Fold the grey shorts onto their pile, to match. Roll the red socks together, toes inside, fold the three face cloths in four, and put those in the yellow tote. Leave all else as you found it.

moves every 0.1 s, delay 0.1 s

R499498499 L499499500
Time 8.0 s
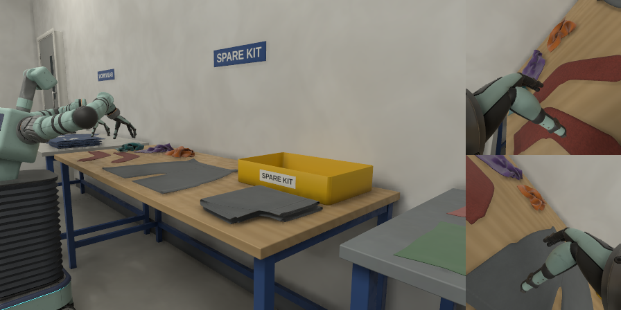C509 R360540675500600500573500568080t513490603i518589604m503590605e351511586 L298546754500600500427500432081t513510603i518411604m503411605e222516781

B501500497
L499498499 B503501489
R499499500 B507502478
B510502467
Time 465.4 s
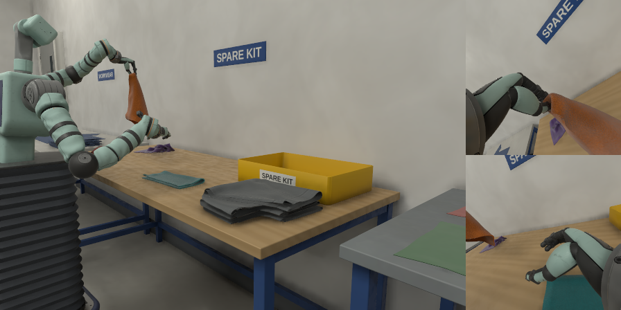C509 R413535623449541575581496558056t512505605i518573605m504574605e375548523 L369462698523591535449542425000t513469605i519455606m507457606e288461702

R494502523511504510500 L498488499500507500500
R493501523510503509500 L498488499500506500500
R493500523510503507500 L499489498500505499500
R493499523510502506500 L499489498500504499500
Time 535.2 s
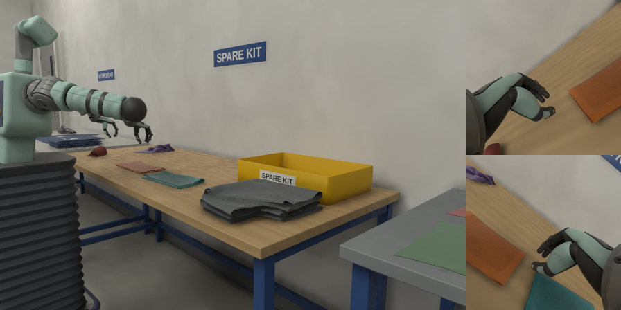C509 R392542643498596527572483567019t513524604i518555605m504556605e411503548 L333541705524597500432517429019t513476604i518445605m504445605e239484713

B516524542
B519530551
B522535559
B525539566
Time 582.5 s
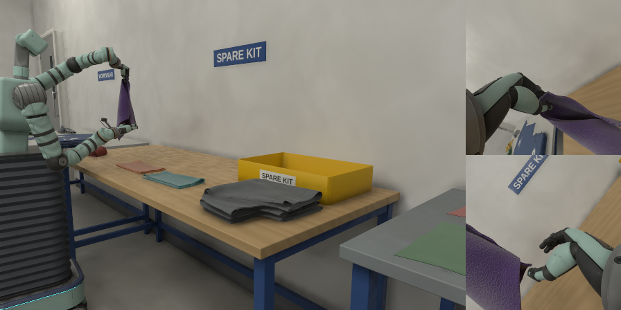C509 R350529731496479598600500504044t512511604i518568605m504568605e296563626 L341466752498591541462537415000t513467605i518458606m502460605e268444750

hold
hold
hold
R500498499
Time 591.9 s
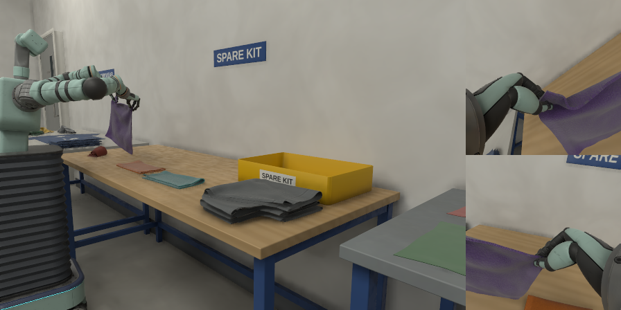C509 R363505705475579556586491551000t511531605i518537604m503539606e359482594 L326495749520598505436517425000t513467605i518458606m502460605e244463777

R495492498491494492500 L492505495497503499500
R495492498491494492500 L492505495498503499500e495510505
R495492499491495492500 L492505495498503499500
R495493499491495492500 L492505495498502499500
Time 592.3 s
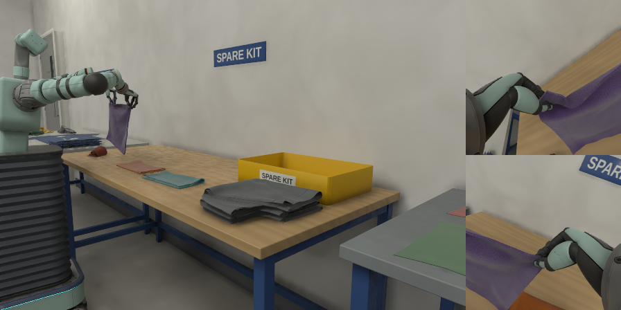C509 R362502703482588543580488559000t511531605i518537604m503539606e359477597 L323498747521598501433515427000t513467605i518458606m502460605e241466779

R495495499493496493500 L493504496498502500500
R496496500495497495500 L495501497498502500500
R498497500t505532484 L497499498
L498499498
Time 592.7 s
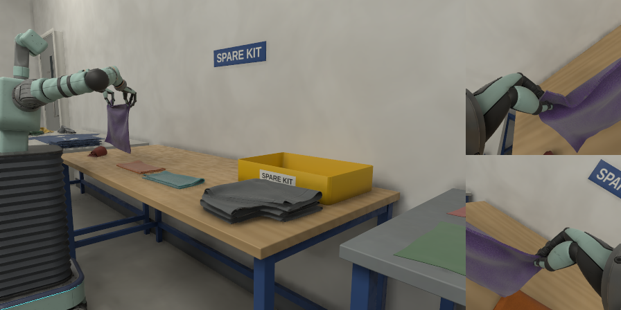C509 R360501703489594532574487565000t511531605i518537604m503539606e359474600 L320501745522598497431514429000t513467605i518458606m502460605e239468780

hold
hold
hold
hold
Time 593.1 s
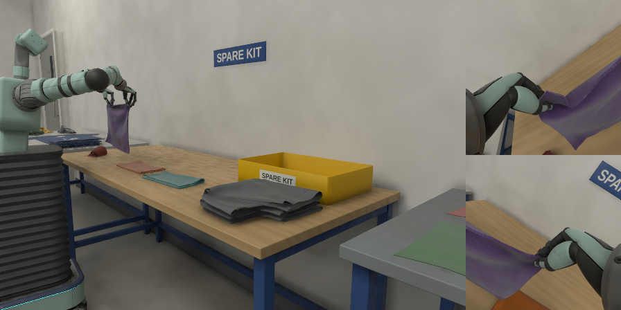C509 R360500703489594532574487566000t511531605i518537604m503539606e359474600 L320501745522598497430514429000t513467605i518458606m502460605e239468780

L499498500
L500498499
hold
L499498499
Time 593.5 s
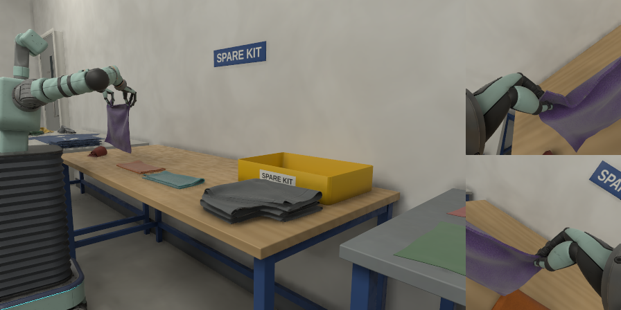C509 R360500703489594532574487566000t511531605i518537604m503539606e359474600 L320501745522598497431513429000t513467605i518458606m502460605e239468780

hold
hold
hold
hold
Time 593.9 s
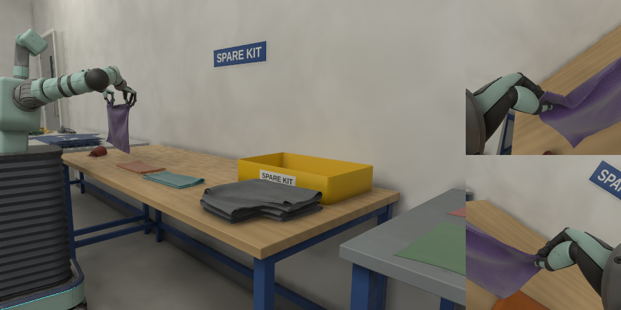C509 R360500703489594532574487566000t511531605i518537604m503539606e359474600 L320501745522598497430513429000t513467605i518458606m502460605e239468780

hold
hold
hold
hold
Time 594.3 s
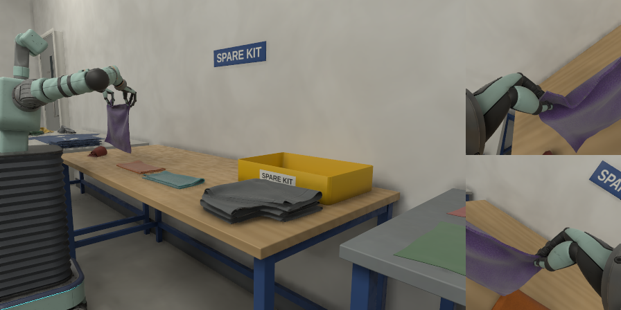C509 R360500703489594532574487566000t511531605i518537604m503539606e359474600 L320501745522598497431513429000t513467605i518458606m502460605e239468780

hold
hold
hold
hold
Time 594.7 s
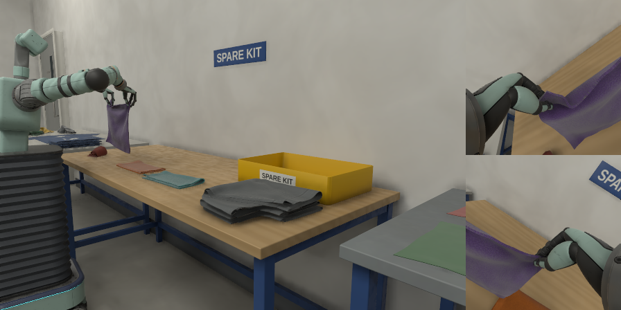C509 R360500703489594532574487566000t511531605i518537604m503539606e359474600 L320501745522598497431513429000t513467605i518458606m502460605e239468780

R496500501 L496500502499500498500
R494501503499500499500 L494502504497500497500
R491502506 L491504507495501496500
R489503508498500499500 L488505510493501494500
